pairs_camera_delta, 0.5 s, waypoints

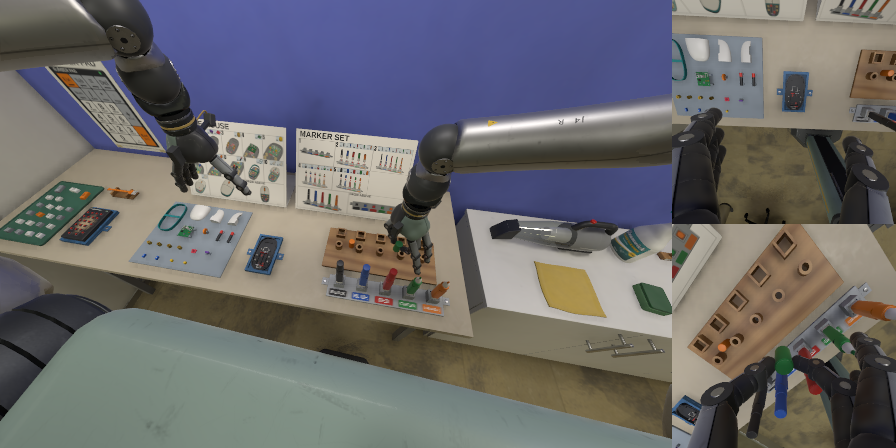R 173 54 611, 0 58 81, 63 63 -45, 15, tips 0 -17 145, 23 78 145, 0 15 146, -23 82 144. L -287 -94 535, 0 58 81, 98 17 -12, 126, tips 0 76 145, 23 -74 147, 0 -74 147, -23 -74 147. Base. Camera 708, 0 -58 -81

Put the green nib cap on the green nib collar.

R: position x=+14 y=+10 z=-27 rotation rx=-0.4 ry=+23.2 rz=+32.5 grip=-15 thumb thumb_x=+0 thumb_y=+10 thumb_z=-4 index index_x=+0 index_y=+1 index_z=-1 middle middle_x=+0 middle_y=-16 middle_z=-6 ring ring_x=+0 ring_y=+0 ring_z=+0 | L: position x=+0 y=-1 z=+0 | base forward=+0 left=+0 turn_left=+0.0
